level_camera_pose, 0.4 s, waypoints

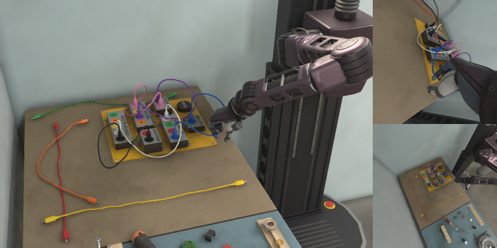R 94 765 1103, 9 99 14, -83 -1 56, 9, tips 13 24 104, 13 54 105, 6 36 63, -8 34 56, -17 33 50. Base. Camera 829, -1 55 84, 100 1 0
R523691526509599514417499556009t500500500i500500500m500500500r500500500l500500500 B500500500

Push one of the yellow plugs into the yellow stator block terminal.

R523672526509598515417499556009t500499500r500501500l499500500
